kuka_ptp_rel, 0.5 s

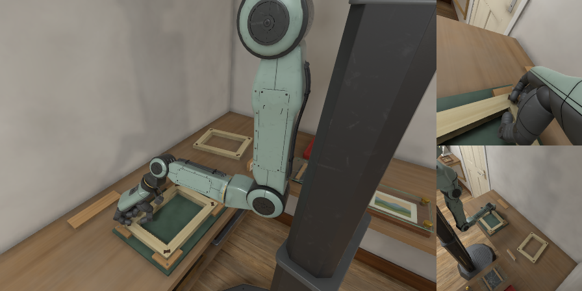R joints -18 -11 104 21 -64 -35, 426 204 30, -4 1 -100, 65 76 -2, 15, tips 22 32 128, 23 80 129, 7 52 90, -13 48 79. Torso joints 830. Base. Camera -166 414 720, 57 -62 -54, -73 -68 1

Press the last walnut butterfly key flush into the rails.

PTP_REL {A1 -0.08, A2 0.63, A3 -4.33, A4 0.66, A5 3.35, A6 -1.41}
GRIP(16.0)
SET_index({index_x 0.4, index_y 0.8, index_z 1.5})
